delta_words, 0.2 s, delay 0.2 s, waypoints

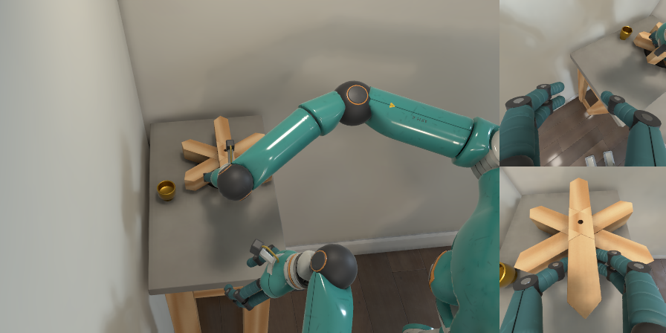R -48 988 806, -9 72 69, 99 0 13, 32, tips 0 -25 145, 12 24 146, -12 24 146. L -7 897 479, -60 74 32, 47 0 88, 54, tips 0 36 145, 12 -35 147, -12 -35 147. Base. Camera 1047, 0 77 64, 100 0 0

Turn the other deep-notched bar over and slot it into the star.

R down 10 tipaway 0 close 15t500529487i500476491m500477491 L right 0 open 1t500499500i500500500m500499500 B500500500
